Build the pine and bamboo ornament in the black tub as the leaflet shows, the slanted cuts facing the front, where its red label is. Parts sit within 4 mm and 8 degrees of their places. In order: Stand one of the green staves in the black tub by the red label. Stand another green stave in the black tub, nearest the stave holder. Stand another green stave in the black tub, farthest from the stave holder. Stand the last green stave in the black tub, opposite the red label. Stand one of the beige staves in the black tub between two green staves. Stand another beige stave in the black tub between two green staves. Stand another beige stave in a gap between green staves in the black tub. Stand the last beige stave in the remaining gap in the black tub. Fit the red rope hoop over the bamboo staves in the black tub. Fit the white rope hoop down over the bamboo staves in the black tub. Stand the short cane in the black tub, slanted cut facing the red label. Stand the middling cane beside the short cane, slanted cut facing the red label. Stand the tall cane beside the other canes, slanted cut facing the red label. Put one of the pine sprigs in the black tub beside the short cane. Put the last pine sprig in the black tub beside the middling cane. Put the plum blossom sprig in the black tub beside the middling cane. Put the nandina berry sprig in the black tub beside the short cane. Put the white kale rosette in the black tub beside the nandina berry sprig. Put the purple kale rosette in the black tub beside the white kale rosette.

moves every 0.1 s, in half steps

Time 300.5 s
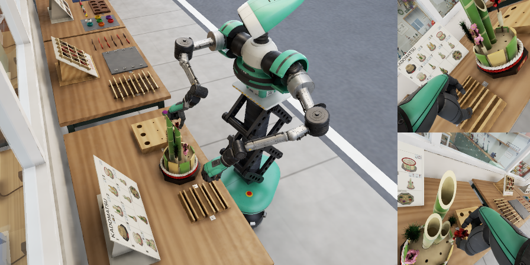C542 R469747533497599486406502535014t515527624i515568625m506545563r490543556l478542551e478688614 L511776477500600499600500506021t515478625i516428625m506457574r490460566l478461560e614702490

R498520498
hold
hold
hold
R500506502
R500512502
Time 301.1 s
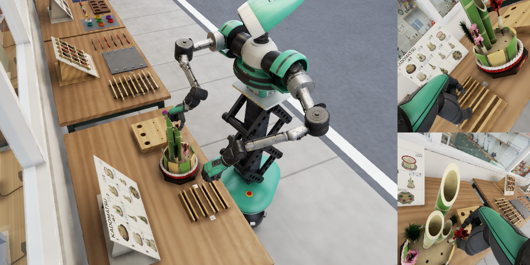C542 R469749533497599486406502535014t515527624i515568625m506545563r490543556l478542551e478690614 L511776477500600499600500506021t515478625i516428625m506457574r490460566l478461560e614702490

R500516500
R500516500
R500516500e503498494
R500516500e503498494
R500516500e500506498
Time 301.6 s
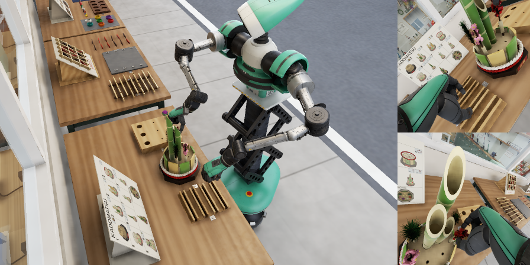C542 R469753533497599486406502535014t515527624i515568625m506545563r490543556l478542551e478691613 L511776477500600499600500506021t515478625i516428625m506457574r490460566l478461560e614702490

R502518502
R502518502
R500516500500500502500t500511498
R500510500
hold
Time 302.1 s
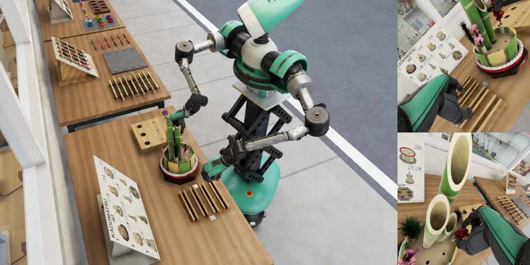C542 R469757533496599486406501535014t515527624i515567625m506545563r490543556l478542551e478693613 L511776477500600499600500506021t515478625i516428625m506457574r490460566l478461560e614703490

hold
R500502500
Rt500509498i501492499
Rt500503500i500497500
Rt500499500i500501500
Rt500498500
